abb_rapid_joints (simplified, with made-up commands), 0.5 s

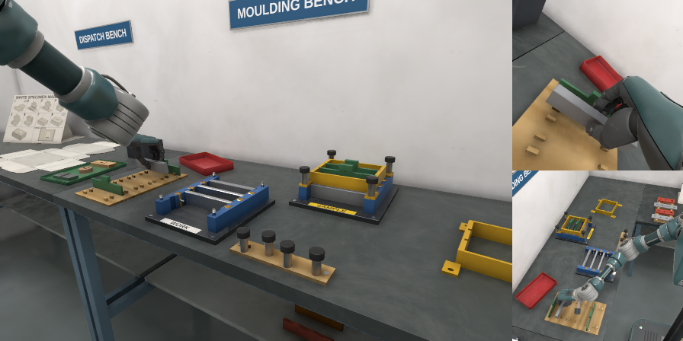R joints 49 -2 -80 66 -3 -67 82, 613 165 56, 26 0 -97, 97 -1 26, 9, tips 16 34 124, 22 58 125, 5 58 125, -13 58 121, -26 60 109. Torso joints 791. Base. Camera -46 -713 347, 79 53 -30, 54 -84 -3
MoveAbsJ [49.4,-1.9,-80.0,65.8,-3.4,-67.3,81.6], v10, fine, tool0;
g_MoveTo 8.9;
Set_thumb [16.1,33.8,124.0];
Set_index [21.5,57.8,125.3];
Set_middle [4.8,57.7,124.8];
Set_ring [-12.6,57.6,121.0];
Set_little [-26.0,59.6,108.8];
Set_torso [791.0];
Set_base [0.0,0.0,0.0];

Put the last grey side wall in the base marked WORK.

MoveAbsJ [49.4,12.2,-78.3,87.6,2.8,-74.9,77.3], v200, fine, tool0;
g_MoveTo 0.0;
Set_thumb [20.2,72.8,103.0];
Set_index [19.6,35.7,115.1];
Set_middle [5.0,48.2,120.5];
Set_ring [-11.8,53.4,119.8];
Set_little [-27.4,58.2,108.9];
Set_base [0.0,-0.1,0.0];
